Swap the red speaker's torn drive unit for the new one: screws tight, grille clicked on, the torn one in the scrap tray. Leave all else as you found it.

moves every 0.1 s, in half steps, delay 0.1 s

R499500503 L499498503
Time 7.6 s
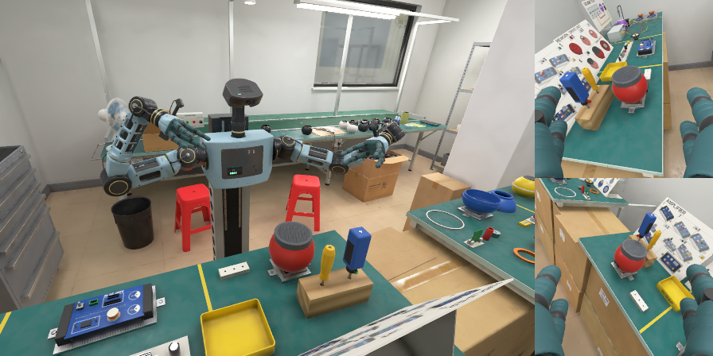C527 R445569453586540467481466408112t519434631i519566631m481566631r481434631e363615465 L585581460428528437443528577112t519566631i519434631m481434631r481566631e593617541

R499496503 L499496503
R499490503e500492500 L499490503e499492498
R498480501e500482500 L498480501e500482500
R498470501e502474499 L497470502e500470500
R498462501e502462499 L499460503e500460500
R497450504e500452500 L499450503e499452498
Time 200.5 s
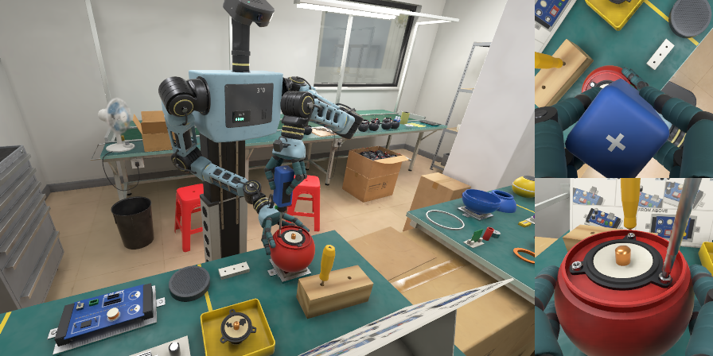C527 R523631409555531422418500442112t519435630i519566630m481570628r481430628e426597484 L516584407490596475412503547029t520521629i519476631m481485629r481513627e571553474

Ri502448503m502453506r502539507 L497496502500482500500
Ri502448503m502453506r502539507 L498492501
Ri502448503m502453506r502539507 L498488501
Ri502448503m502453506r502539507 L499484503
Ri502449503m502453506r502539507 L499486503
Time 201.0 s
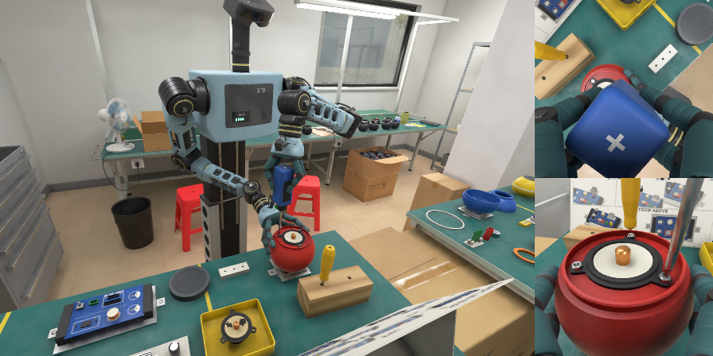C527 R523631409555531423418500442112t519435630i519566630m481570628r481430628e426597485 L515583407492596474408503538029t520521629i519476631m481485629r481512627e570553473

Ri502449503m502453506r502539507
Ri502448503m502453506r502539507
Ri502448503m502453506r502539507
Ri502448503m502453506r502539507
Rt498530505i502453504m502457507r502535507
Rt499513504i501479505m501481506r501515505 L501490502
Rt500499500i500501500m500501500r500499500 L505478502498498501500
Rt500498500i500503499m500503498r500497498 L528462500498486501500
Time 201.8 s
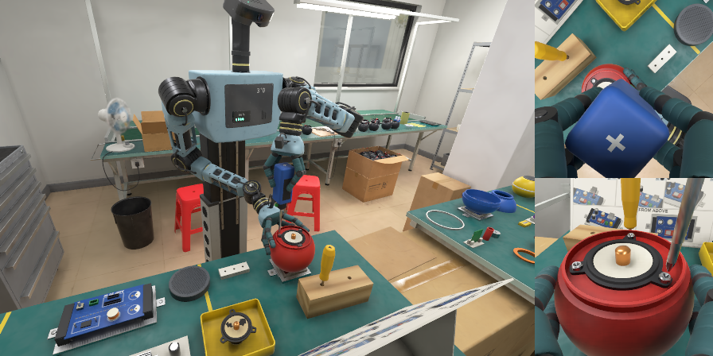C527 R523631409555531423418500442112t519435630i519566630m481570628r481430628e426597485 L515581407492596474408503538029t520521629i519476631m481485629r481512627e570552473

Rt500496499i500504498m500504497r500496497 L557450500500470500500
Rt500485491i500513491m500513491r500487491 L592442497500450500500
Rt500480487i500518488m500518489r500481488 L619440495499438498500e536460523
R499498503t500487491i500513491m500511493r500488492 L637452494499428498500e544452533
R497494504t500496497i500506496m500501499r500498498 L646472494499424498500e546460541
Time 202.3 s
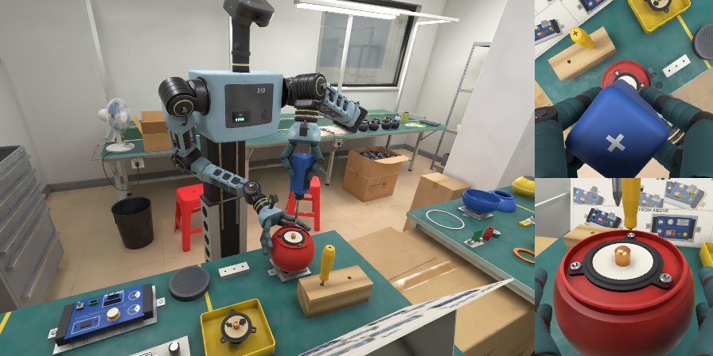C527 R523631408555531423419500442112t519420623i519578624m481582622r481418621e426597484 L529572406499596473401503514029t520521629i519476631m481485629r481512627e575547476

R497492504r500504503 L646502494500420500500e537478537
R497490504r500503502 L639530495500420500500
R498490501 L630556494501420497500
R498490501 L621574494501420497500
R497492502 L601576496499428498500
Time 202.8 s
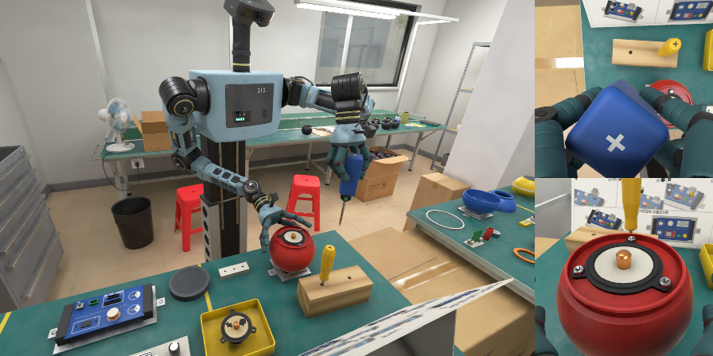C527 R523630409555531423419500442112t519417620i519583620m481583620r481416620e425597485 L561573405514596477410502457029t520521629i519476631m481485629r481512627e582544484

R497490502 L581566498499440498500
R496480505e493502495 L553544500499460498500
R494464506e489500497 L525522500
R481440506501498502500e479496503 L505506502
R465418503506496506500e465492503
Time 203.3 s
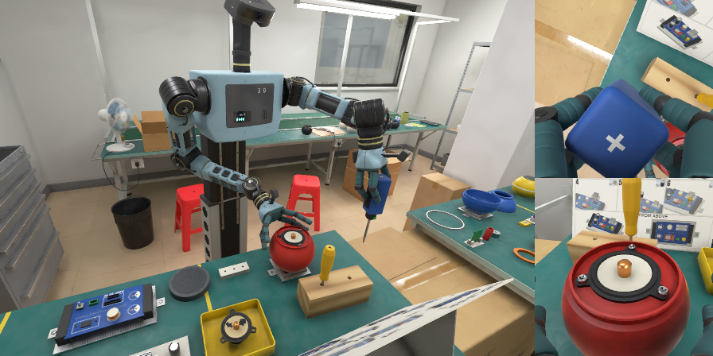C527 R523627409555531423419500442112t519417620i519583620m481583620r481417621e424597485 L578586404522596484433503426029t520521629i519476631m481485629r481512627e583549486

R431436488519490517500e432500469
R401478471535480531500e400508412
R377518457549470542500
R369536450552464549500
R362542446552464551500e394470339
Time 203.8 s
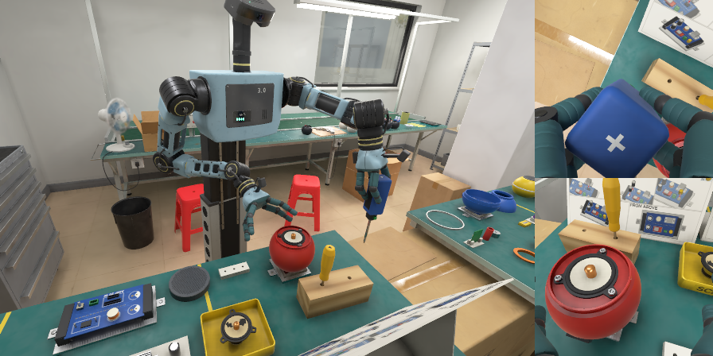C527 R508619405556552435425499434112t519417620i519583620m481583620r481417621e408596474 L578586404522596484434503425029t520521629i519476631m481485629r481512627e583549486

R362544446549464555500
R361544445545466560500
R361544445544466562500
R362544442541468564500
R362544442536468565500
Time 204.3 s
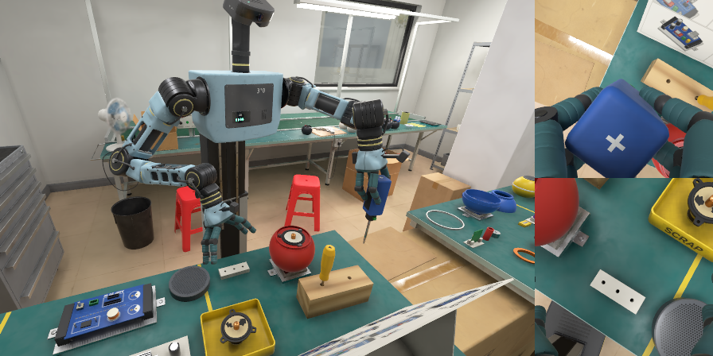C527 R478630394539589474446499416112t519417620i519583620m481583620r481417621e389587444 L577586404522596484434503425029t520521629i519476631m481485629r481512627e583549486

R377538448531472559500 L499498503
R396532457524478551500
R430520473515486535500
R463510487
hold
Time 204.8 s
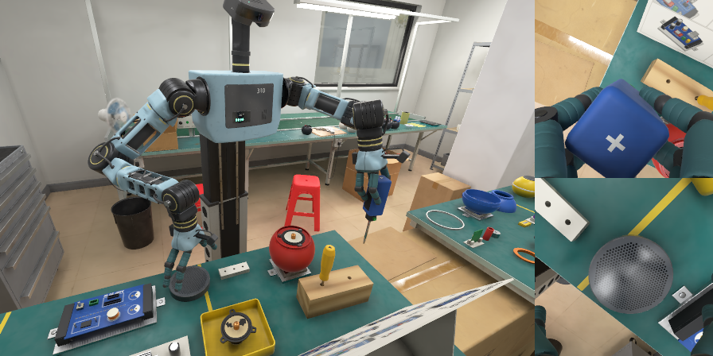C527 R454638385504600499465500406112t519417620i519583620m481583620r481417621e387579428 L577587403522596484434503425029t520521629i519476631m481485629r481512627e583549486

hold
R498498501
hold
hold
hold
hold
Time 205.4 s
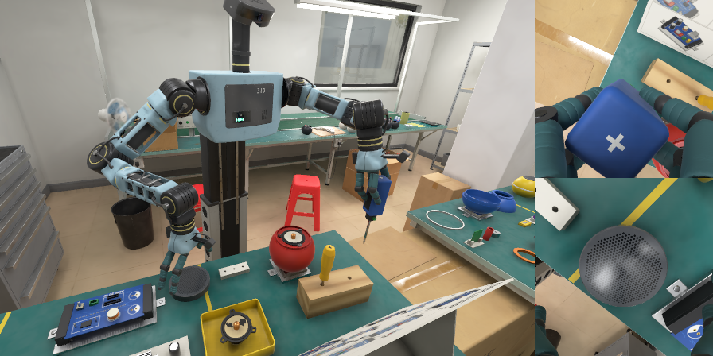C527 R452639384500600500465500406112t519417620i519583620m481583620r481417621e388579427 L577586403522596484434503425029t520521629i519476631m481485629r481512627e583549486

R502498503
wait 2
R499498503
hold
R497504504t500506504i500494504m500495504r500504502
R497524504
R497542504
R499548503t500505503i500495503m500495503r500504503
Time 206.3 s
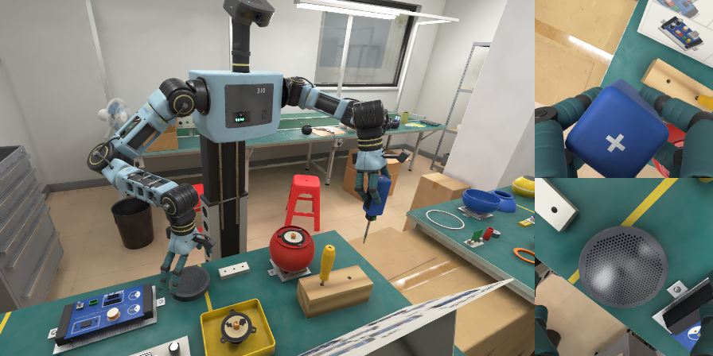C527 R452640384500600500465500406112t519421623i519580623m481580623r481419622e388580427 L577586404522596484434503425029t520521629i519476631m481485629r481512627e583549486

R499544503500500500500m500496502r500505503
R499540503r500505504
R499534503t500503502i500494503m500491504r500506503
R500522504t499500500i500501500m500499500r500501500
Ri500500501r500501500
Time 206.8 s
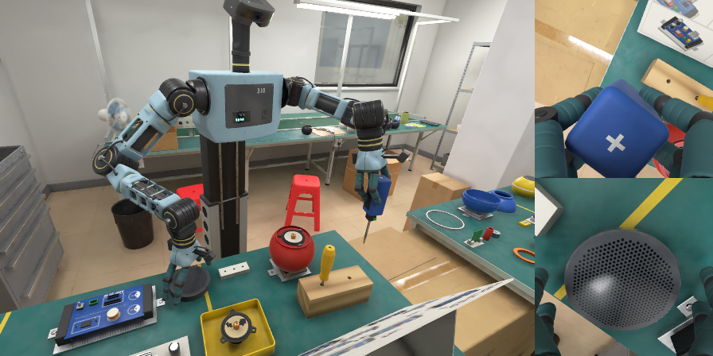C527 R452650384500600500465500406112t519426626i519575626m481574626r481425626e390582428 L577586403522596484434503425029t520521629i519476631m481485629r481512627e583549486

Rt500499500i500502500m500503499r500499500
hold
hold
Rt500508505i500489505m500493505r500507505
Rt500514505i500485505m500488505r500512505
Rt500514504i500485504m500487504r500513504
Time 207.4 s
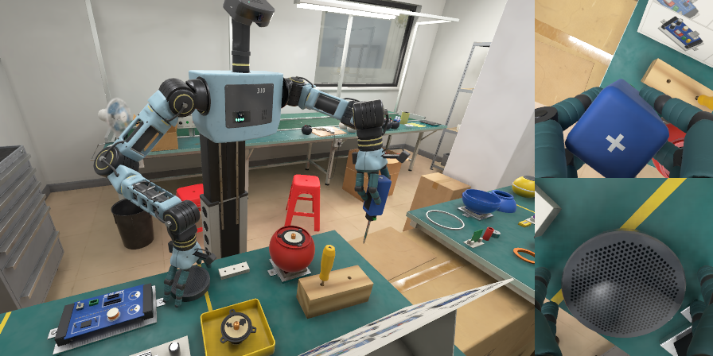C527 R452651384500600500465500406112t519429629i519571628m481572628r481428628e390583429 L577586404522596484434503425029t520521629i519476631m481485629r481512627e583549486

Rt500512501i500490501m500486502r500513502
Rt500505500i500494500m500493501r500507501
Rt500499500i500500501m500499500
Rt500511503i500481504m500483504r500517504
Rt500528503i500457502m500458502r500541502
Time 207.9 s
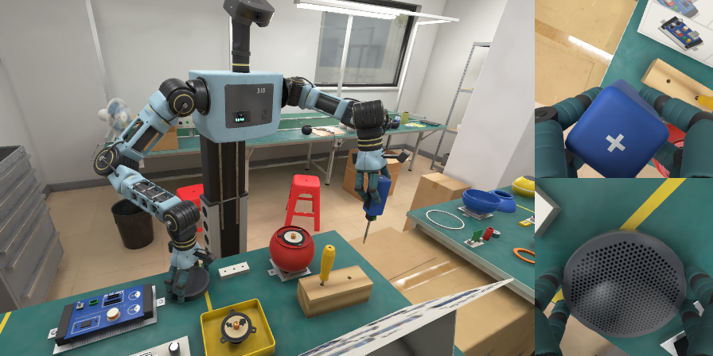C527 R452651384500600500465500406107t519439631i519562630m481562630r481439631e390583429 L577586404522596484434503425029t520521629i519476631m481485629r481512627e583549486

Rt500544499i500436492m500437493r500562493
Rt500544498i500435490m500436491r500563491
Rt499542498m500435491
hold
Rm500436491
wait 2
R499476503
R502454503
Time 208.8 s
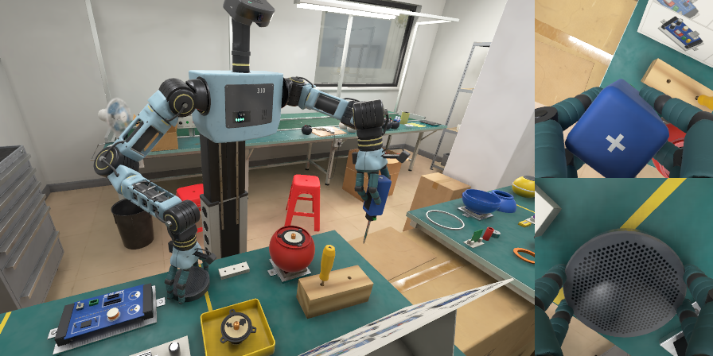C527 R452651384500600500465500406100t520443631i519560631m481560631r481442632e391583429 L577586404522596484434503425029t520521629i519476631m481485629r481512627e583549486

R517436506500502500500
R535428513500504500500
R561416519500508500500
R581406526500510500500
R598400528500512500500e572520448
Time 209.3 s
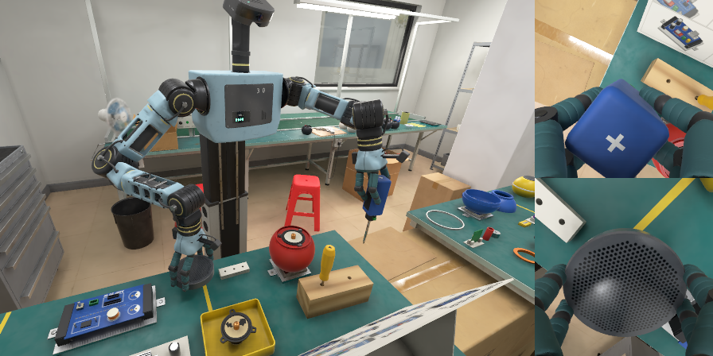C527 R457639385500600500463500407100t520443631i519560631m481560631r481442632e392582426 L577586404522596484434503425029t520521629i519476631m481485629r481512627e583549486

R606402530500512500500e576502427
R612408531502512499500e584484412
R614416535502512499500e592472407
R619426537502512499500e604466412
R626438537502512499500e615460419
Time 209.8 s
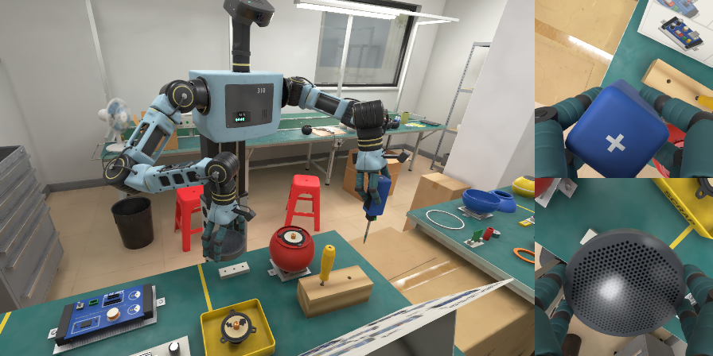C527 R480619392500600500455500411100t520443631i519560631m481560631r481442632e408582412 L578587404522596484434503425029t520521629i519476631m481485629r481512627e583549486

R632454539502512499500e624454431
R637470540502512499500e626448443
R637490540501512497500i501435490m501436491r501561491e627450461
R633504538499512498500i501435490m501436491r501561491e625466485
R614512532499512498500i501435490m501436491r501561491e608484504
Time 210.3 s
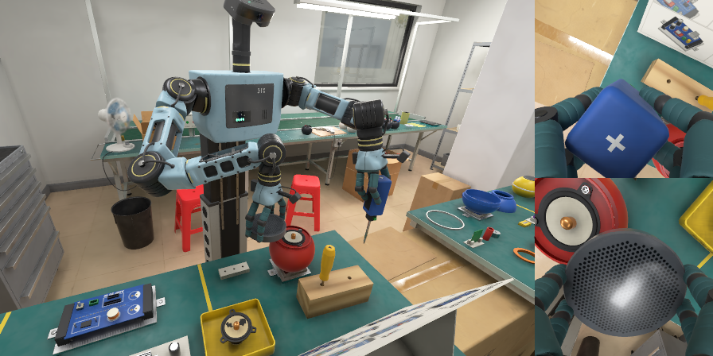C527 R508610399499600500447500415100t520443631i519560631m481560631r481442632e434573398 L578586404522596484434503425029t520521629i519476631m481485629r481512627e583549486

R589512528501510497500i501435490m501436491r501561491
R554508518i501435490m501436491r501561491
Ri502435490m502436491r502561491
Ri502435490m502436491r502561491
Ri502435490m502436491r502561491
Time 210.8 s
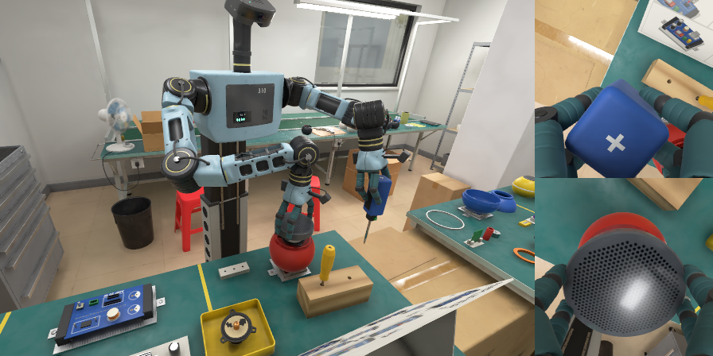C527 R526612404499600500442500419100t520443631i519560631m481560631r481442632e451571399 L578587404522596484434503425029t520521629i519476631m481485629r481512627e583549486

R497500502499500498500i502435490m502436491r502561491
Ri502435490m502435491r502561491
Ri502435490m502435491r502561491
R499502503i502435490m502435491r502561491
R499512503i502435490m502435491r502561491
